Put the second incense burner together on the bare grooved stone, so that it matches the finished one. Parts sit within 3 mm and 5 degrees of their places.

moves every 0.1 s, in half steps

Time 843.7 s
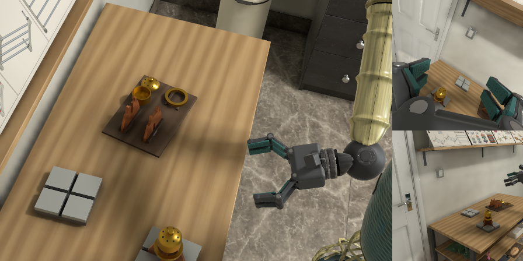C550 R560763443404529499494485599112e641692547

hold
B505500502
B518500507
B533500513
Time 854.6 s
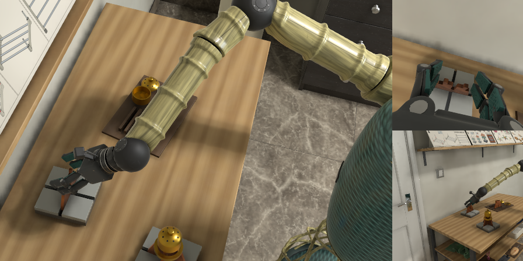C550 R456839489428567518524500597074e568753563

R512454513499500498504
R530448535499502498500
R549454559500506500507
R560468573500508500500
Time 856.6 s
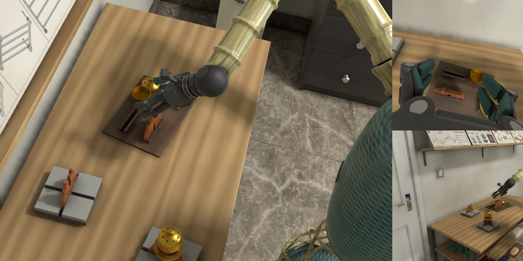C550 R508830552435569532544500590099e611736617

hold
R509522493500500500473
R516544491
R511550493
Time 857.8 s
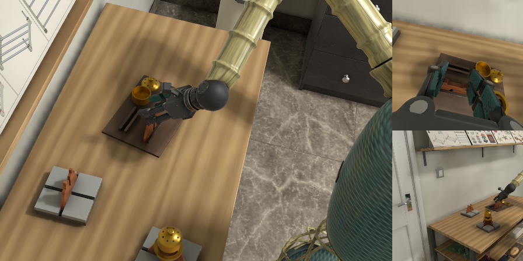C550 R510842551435569532544500590051e607741617

hold
hold
hold
R496470495500496500500
R490444488500490500500
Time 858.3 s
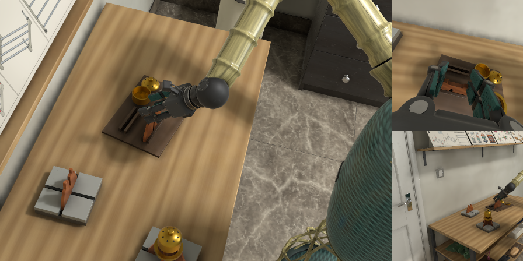C550 R509837550434569531542500591051e608740617

R478438473500478500500
R466452460500468500500
R459464455500464500500
R460472453498462501500
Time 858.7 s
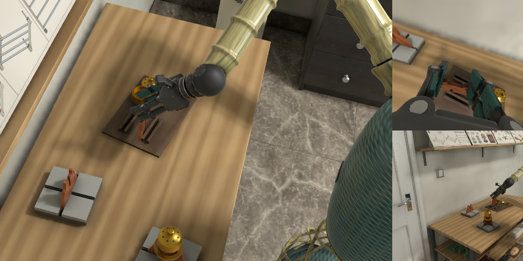C550 R502828542429569515520499598051e611735616

R461476450498462501500
R460480453498462501500
R460482453500460500500
R460482453501460502500
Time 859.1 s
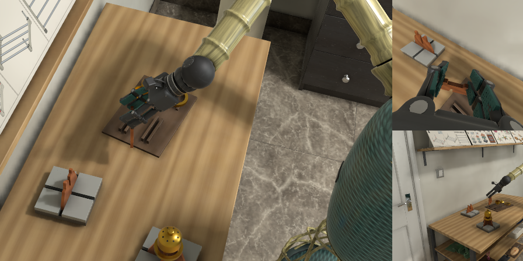C550 R493823531428569494491499600051e610734615

R460482453499462502500
R462484452498462501500
R462484452500462500500
R461484455500462500500
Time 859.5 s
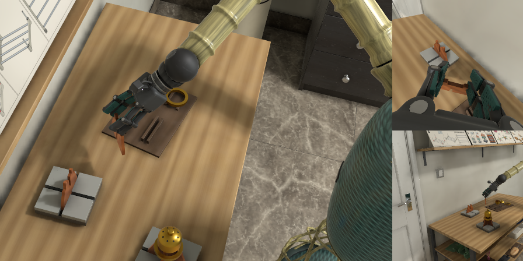C550 R485820521433569474464499593051e606732610

R461482455498462501500e475512484
R461482457499464502500e469560515
R461484457499464502500e462594529
R461486455498462501500
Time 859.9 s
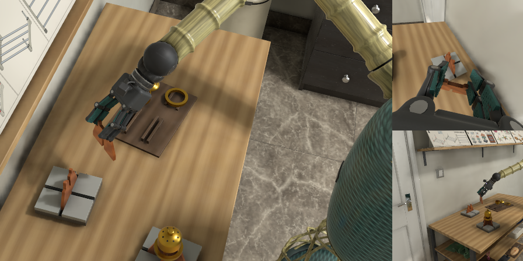C550 R476816511443569456439500579051e599742610

R461484455498462501500
R462484454499462502500
R462486454499462502500
R462490452499464502500
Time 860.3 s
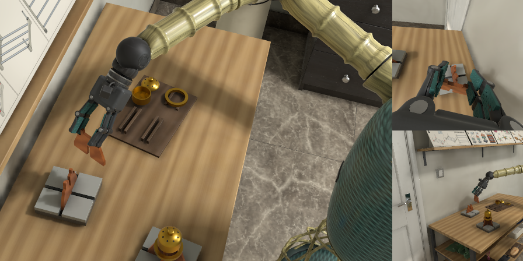C550 R468813501458569441419500558051e588764609

R460492453500464500500
R462496452500464500500
R462504454499464502500
R465514458499468502500
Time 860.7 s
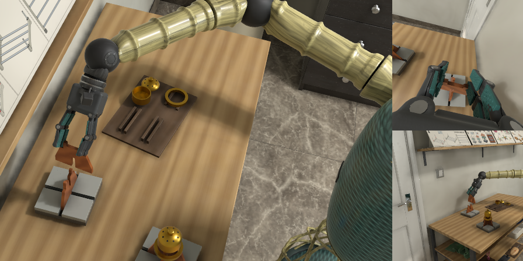C550 R461812492473568432407500537051e576779597

R475526470500476500500
R487532483500486500500
R496522493
R499508498
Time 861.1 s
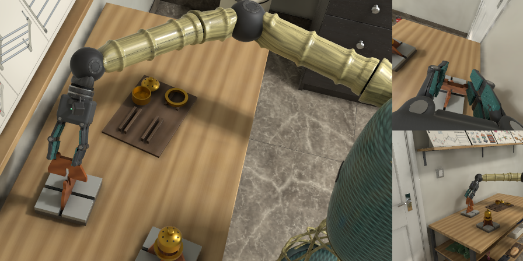C550 R457818488482568429403500525051e571786589

hold
hold
hold
R501502498502498501500
